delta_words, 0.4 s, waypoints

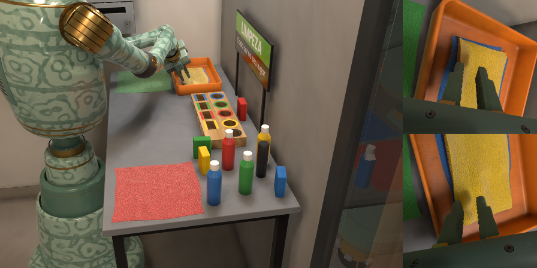R -74 702 1634, 35 87 36, 89 -42 16, 19. L -96 706 1799, 31 82 48, 89 -43 16, 18. Base. Camera 763, 0 52 85, 100 0 0

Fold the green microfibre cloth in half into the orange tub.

R right 7 up 33 near 6 tipright 3 open 6 L right 7 up 32 near 4 tipright 2 open 6 B500500500
